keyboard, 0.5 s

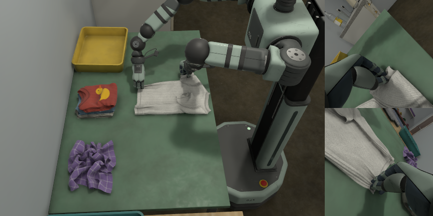R -106 1126 1019, -2 100 0, 0 0 -100, 0, tips 13 35 106, 18 44 106, 3 40 105, -11 38 102. L 114 1126 1094, -1 100 1, 35 1 -94, 0, tips 13 -31 105, 17 -42 105, 5 -41 106, -11 -38 102. Base. Camera 1920, -1 79 62, 100 1 0

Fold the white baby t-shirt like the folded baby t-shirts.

R> r5 w2 L> r11 s1 e1
